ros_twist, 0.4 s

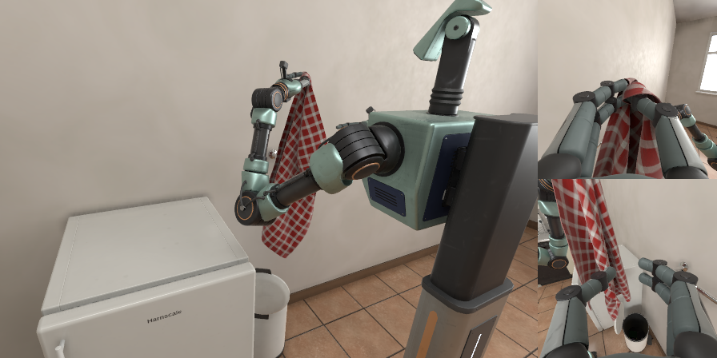R 519 -103 1199, 37 92 -14, 93 -37 -1, 31, tips 0 -24 145, 12 23 147, -12 24 146. L 510 113 1396, 52 -81 26, -84 -54 0, 0, tips 0 3 146, 12 -8 148, -12 -4 147. Camera -395 687 1419, 83 -43 -35, -44 -90 4

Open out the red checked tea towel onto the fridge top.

right_twist: {linear: {x: -0.041, y: -0.139, z: -0.126}, angular: {x: 0.00, y: -0.02, z: -0.04}}
right_gripper: {position: 0.055}
right_thumb: {thumb_x: 0.000, thumb_y: -0.030, thumb_z: 0.003}
right_index: {index_x: 0.000, index_y: 0.033, index_z: 0.000}
right_middle: {middle_x: 0.000, middle_y: 0.029, middle_z: 0.003}
left_twist: {linear: {x: 0.001, y: -0.018, z: 0.031}, angular: {x: -0.02, y: -0.01, z: -0.03}}
left_gripper: {position: 0.000}
left_thumb: {thumb_x: 0.000, thumb_y: 0.000, thumb_z: 0.000}
left_index: {index_x: 0.000, index_y: 0.000, index_z: 0.000}
left_middle: {middle_x: 0.000, middle_y: 0.000, middle_z: 0.000}
